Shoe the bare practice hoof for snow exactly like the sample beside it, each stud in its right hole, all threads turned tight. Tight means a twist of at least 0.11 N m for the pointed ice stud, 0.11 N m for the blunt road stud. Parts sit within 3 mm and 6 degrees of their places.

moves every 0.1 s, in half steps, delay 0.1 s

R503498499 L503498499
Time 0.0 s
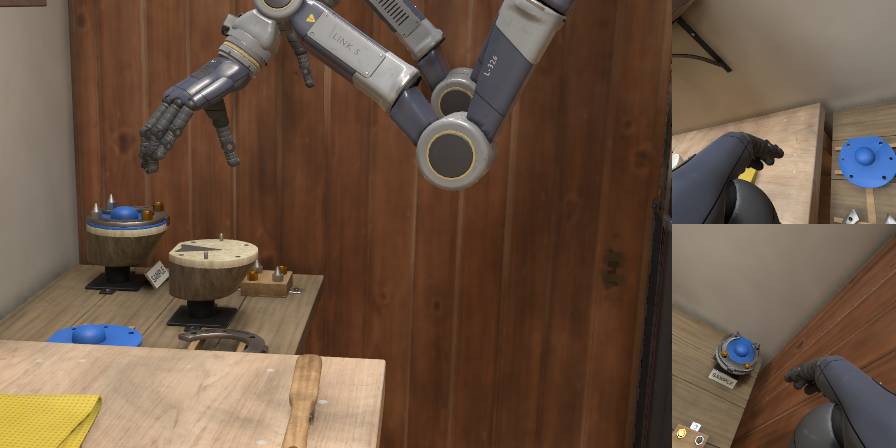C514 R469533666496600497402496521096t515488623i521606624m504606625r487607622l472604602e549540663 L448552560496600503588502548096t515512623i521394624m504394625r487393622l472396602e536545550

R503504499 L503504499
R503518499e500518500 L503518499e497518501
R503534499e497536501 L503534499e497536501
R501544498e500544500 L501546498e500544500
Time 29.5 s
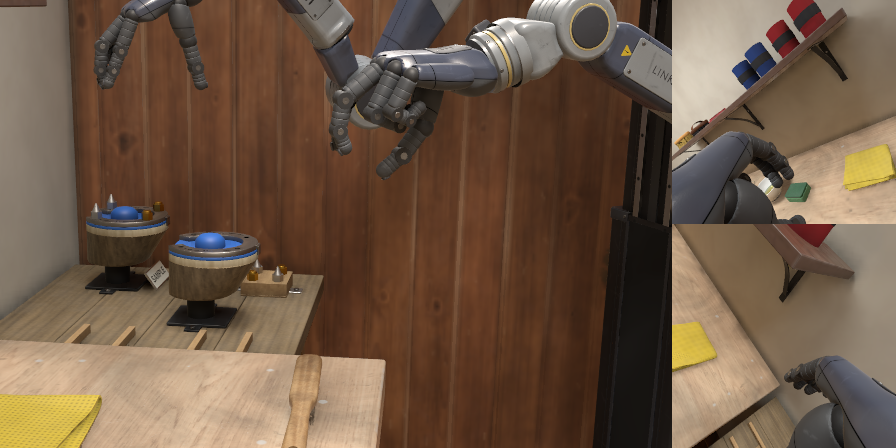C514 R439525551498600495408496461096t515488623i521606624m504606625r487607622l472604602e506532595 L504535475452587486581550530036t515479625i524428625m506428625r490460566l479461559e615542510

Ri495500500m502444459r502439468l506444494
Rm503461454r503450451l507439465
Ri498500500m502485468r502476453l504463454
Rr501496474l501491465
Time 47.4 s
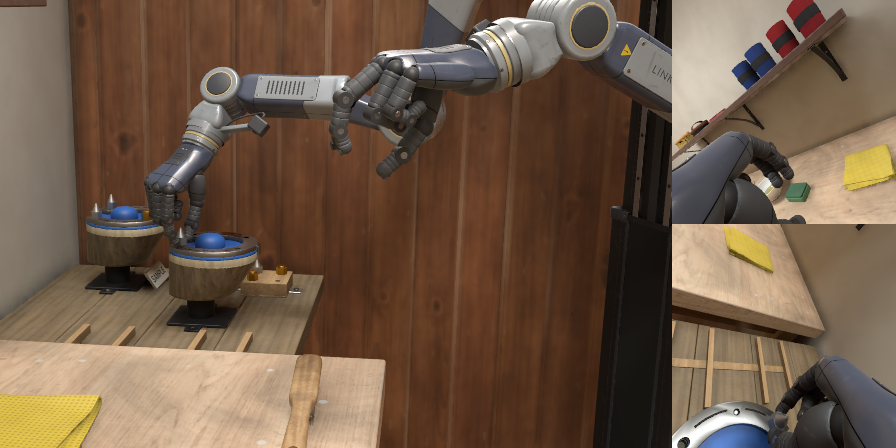C514 R437589603501600500429501430003t514534624i516560625m506544571r490540563l479539557e527542605 L504535475452587486581550530036t515479625i524428625m506428625r490460566l479461559e615542510

R503496495499594502500m500500497r500500497l500500498e556512470
R500498496502590501500m500500497r500500497l500500498e536506469
R500498496502588501500e518502469
R500496496502588501500m500500497r500501497l500501498e502498465
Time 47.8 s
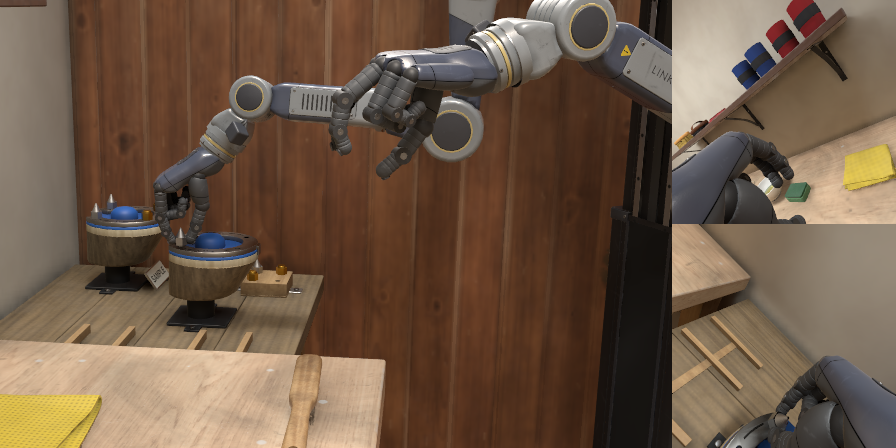C514 R437589603501600499400501496003t514534624i516560625m506544567r490540560l479540554e540545598 L504535475452587486581550530036t515479625i524428625m506428625r490460566l479461559e614542510

R500496496502592501500e483494455
R500498496500596500500m500500497
R500498496500600500500
R500498496501604498500m500501498r500501499l500501499
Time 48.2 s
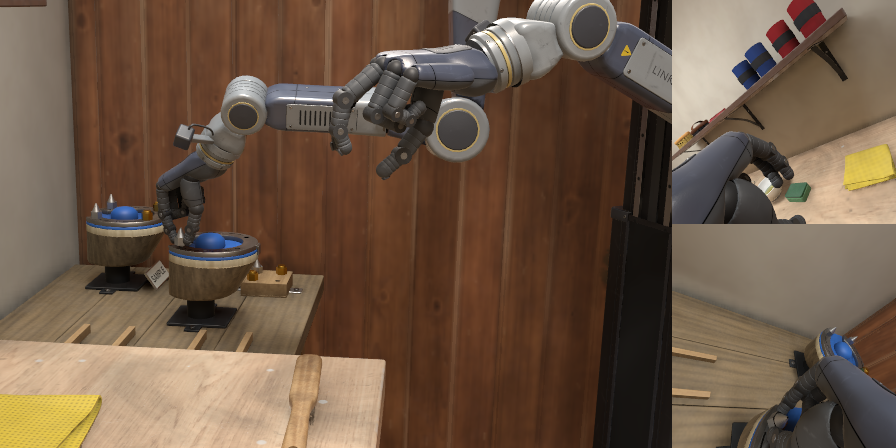C514 R437589603500600499421500562004t515534624i516560625m506544564r490541557l479541552e537544590 L504535475452587486581550530036t515479625i524428625m506428625r490460566l479461559e614542510

R498496495501606498500
R497496496501606498500
R499496497501606498500r499501499
R499496497501604498500
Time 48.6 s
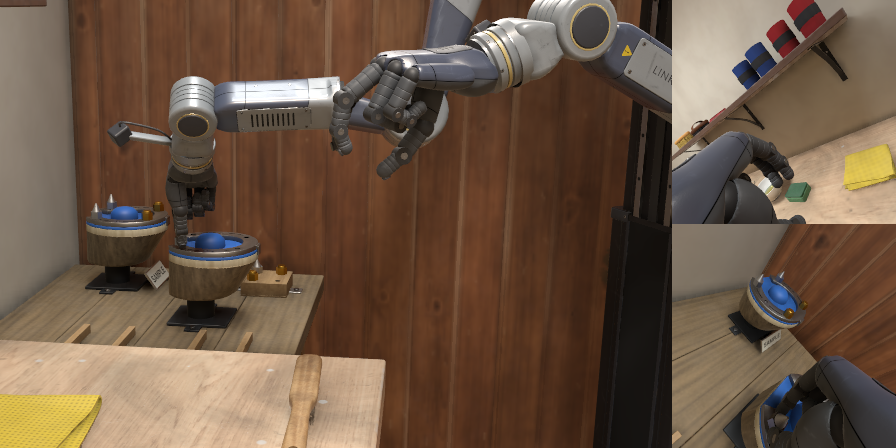C514 R437589603499600499490501600004t515534624i516560625m506545562r490542556l478541551e519536579 L504535475452587486581550530036t515479625i524428625m506428625r490460566l479461559e614542510

R499496497501600498500
R498496499500592500500
R498496499498558499500
R501494498498520499500
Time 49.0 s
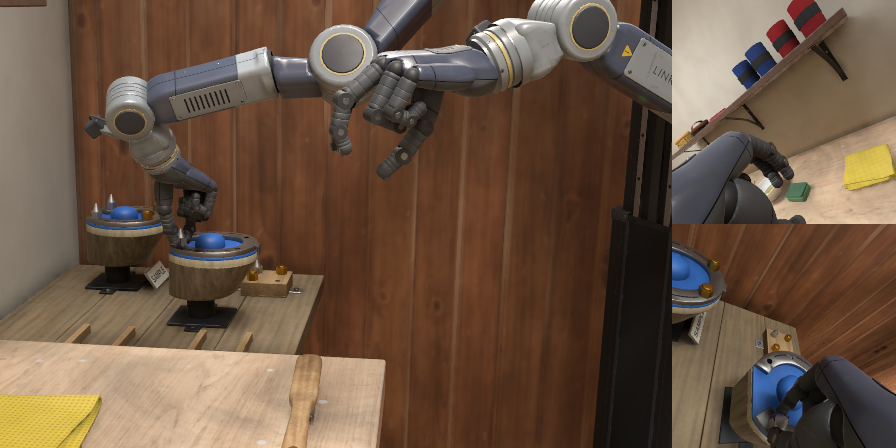C514 R437589603499600501562500579004t514534624i516560625m506545562r490542556l478542551e497520578 L504535474452587486581550530036t515479625i524428625m506428625r490460566l479461559e615542510

R501494498
R501496498500500500500
hold
hold
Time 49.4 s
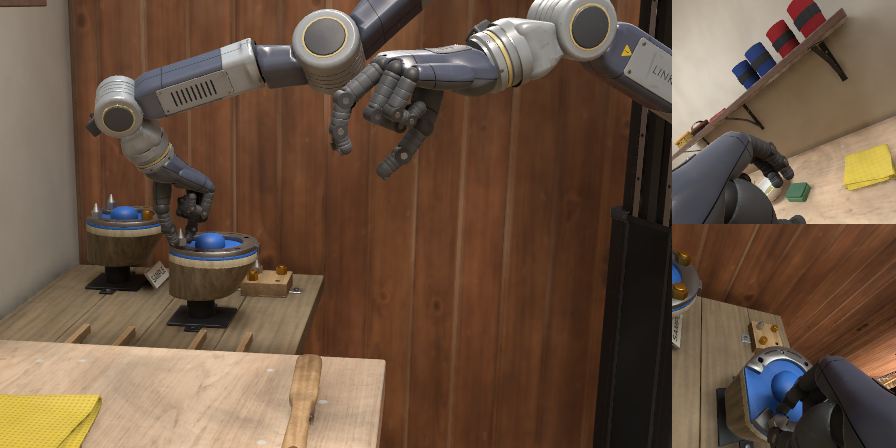C514 R437589603500600500569500573004t515534624i516560625m506545562r490542556l478542551e494517580 L504535475452587486581550530036t515479625i524428625m506428625r490460566l479461559e615542510

R500496500500494500500t503516495i502484494
R500494500500482500500t501506498i501494498
R501496498500448500500t500499500i500501500
R501496498500414500500t500498500i500502500e587568471
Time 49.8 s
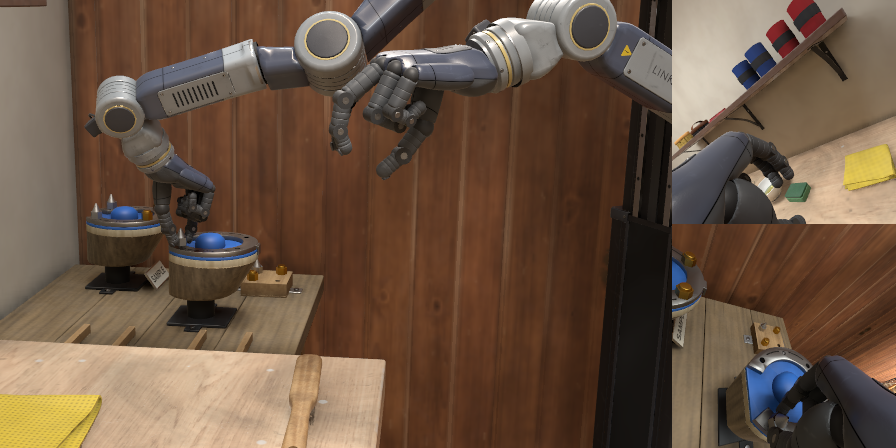C514 R437589603500600500564500576004t515534624i515561626m506545562r490542556l478542551e495518579 L504535475452587486581550530036t515479625i524428625m506428625r490460566l479461559e615542510

R501496498500400500500t500497500i500502500
R503496499500398500500t500495500i500503500
R503498499500398500500i500503499m500500502r500498503l500499501
R503498499500398500500t500497500m500499507r500498506l501498505
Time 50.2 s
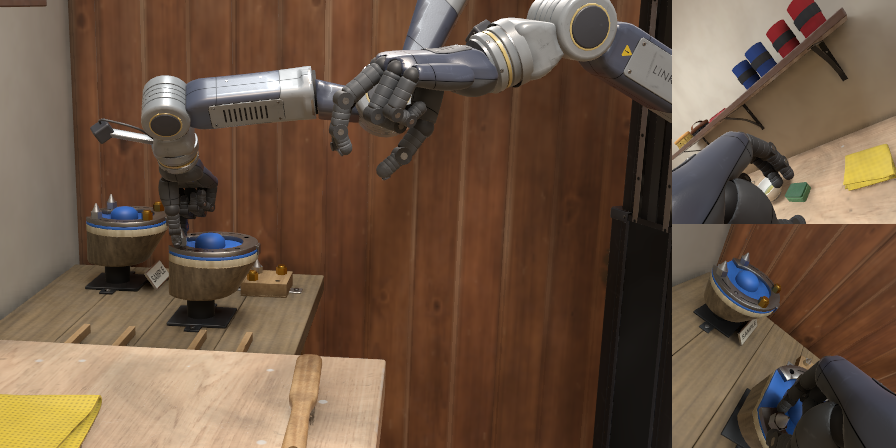C514 R437588603500600500499500600010t515530624i515565626m506545562r490542556l478542551e516534577 L504535475452587486581550530036t515479625i524428625m506428625r490460566l479461559e615542510

R502498501500400500500i500501500m500499505r500499505l500499504
R502500501500400500500m500499507r500500503l500499503
R502500501500400500500i500499500m500501504r500500502l500500502
R502498501499404502500m500501504
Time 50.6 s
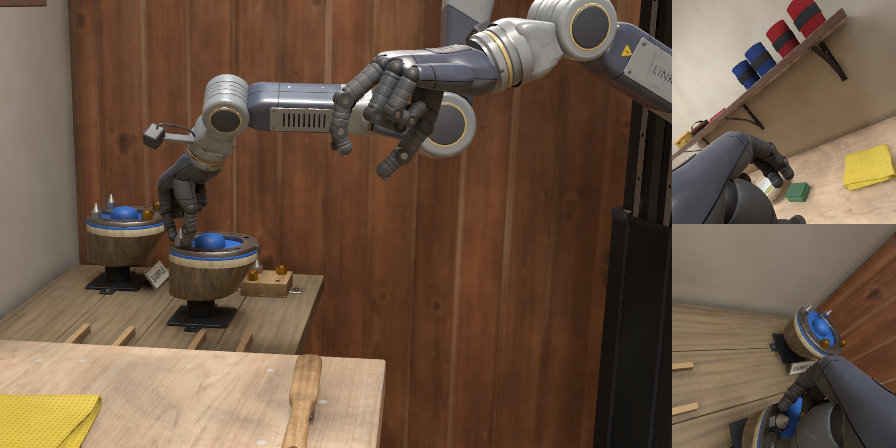C514 R437588602501600500429500571013t515528624i515568626m506544568r490541561l478540555e534543587 L504535475452587486581550530036t515479625i524428625m506428625r490460566l479461559e615542510

R502498501499408502500m500500502r500500502l501500502e522508541
R501500503500410500500m500499503r500500502e502504539
R503502504498412499500m500500502r500500502l500500502e484500535
R503500504498410499500r500500502l500500502e467496533
